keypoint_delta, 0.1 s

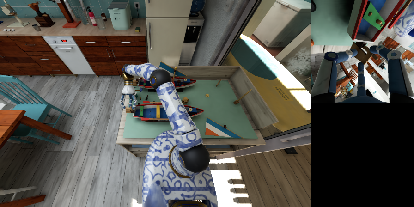R -183 629 383, -1 69 -72, -2 -72 -69, 40, tips 0 -23 145, 29 12 146, -29 12 146. Base. Head 0 57. Camera 1593, 0 84 55, 100 0 0

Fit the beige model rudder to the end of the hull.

R500505500499489490500510510t500500500i491499498m509499498 B500500500
